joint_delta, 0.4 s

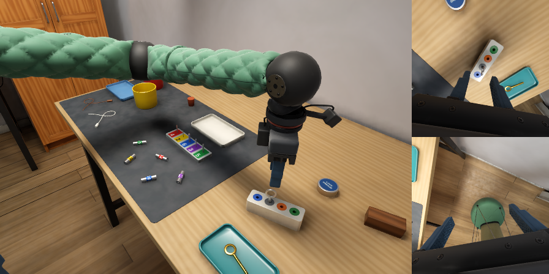R joints 140 20 -131 128 -58 51 -101, 543 -7 268, 0 0 -100, 0 -100 0, 110. L joints 57 56 -52 100 74 -102 40, 781 421 118, 0 0 -100, 7 -100 0, 40. Torso joints 647. Camera 761 -9 504, -24 78 -58, 96 28 -2

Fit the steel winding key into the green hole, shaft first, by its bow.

L474494489498478525502500
